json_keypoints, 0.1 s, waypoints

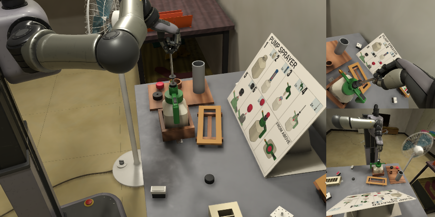R 460 -113 320, 2 0 -100, 98 -22 2, 0, tips 13 32 105, 20 44 105, 6 44 105, -8 35 51. Base. Camera 131 -1023 796, 24 77 -59, 93 -35 -8
{"arm": {"points": [457.5, -112.2, 440.4, 450.0, -110.3, 320.3, 469.5, -114.7, 320.7], "thumb": [12.5, 31.5, 104.7], "index": [19.9, 43.7, 105.3], "middle": [5.6, 43.9, 105.2], "ring": [-8.3, 34.8, 50.9]}, "base": [0.0, 0.0, 0.000]}

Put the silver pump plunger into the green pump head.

{"arm": {"points": [457.5, -112.3, 428.4, 449.9, -110.3, 308.3, 469.7, -114.7, 308.7], "thumb": [12.1, 36.7, 103.3], "index": [19.1, 41.4, 104.8], "middle": [5.3, 40.9, 103.7], "ring": [-8.3, 34.9, 50.8]}, "base": [-0.2, 0.1, 0.000]}
